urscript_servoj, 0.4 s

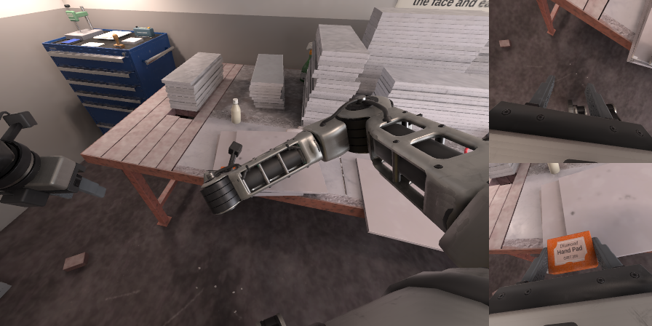R joints 76 21 -110 110 24 -96 119, 470 -94 893, 72 -26 -64, -34 -94 0, 73. L joints 51 57 -44 125 66 -96 39, 426 228 1001, 33 -9 -94, -26 -97 0, 55. Torso joints 444. Base. Head -17 46. Camera 117 -24 1318, 66 -20 -72, -29 -96 0
servoj([1.3272, 0.3718, -1.9132, 1.9233, 0.4175, -1.6763, 2.0821]) # right
rq_move(85) # right
servoj([0.8823, 0.9894, -0.7608, 2.1744, 1.1447, -1.6697, 0.6855]) # left
rq_move(127) # left
set_torso([0.444])
set_base([0.000, 0.000, 0.0000])
set_head([-0.2989, 0.8066])

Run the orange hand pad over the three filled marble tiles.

servoj([1.5297, 0.6029, -1.9412, 1.9855, 0.7186, -1.2595, 1.5433]) # right
rq_move(91) # right
servoj([0.8875, 0.9887, -0.7584, 2.1745, 1.1499, -1.6751, 0.6861]) # left
set_torso([0.442])
set_head([-0.2962, 0.8056])
